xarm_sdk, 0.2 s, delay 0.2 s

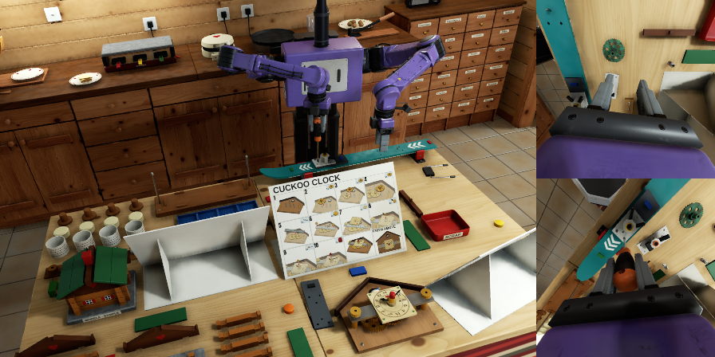R 401 -76 236, -1 3 -100, 41 91 2, 33. L 527 139 211, -1 0 -100, 100 0 -1, 42. Base. Camera 1932 -328 1078, -82 2 -57, 7 100 -6
right.set_servo_cartesian([401.3, -76.1, 236.3, 179.0, -1.4, 155.7])
right.set_gripper_position(297)
left.set_servo_cartesian([526.6, 139.5, 210.6, -179.6, 0.0, 89.8])
left.set_gripper_position(382)
base.move(0.0, 0.0, 0.0)

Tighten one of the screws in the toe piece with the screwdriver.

right.set_servo_cartesian([400.5, -75.6, 236.5, 178.9, -1.4, 176.7])
right.set_gripper_position(4)
left.set_servo_cartesian([526.5, 139.4, 210.6, -179.6, 0.0, 89.8])
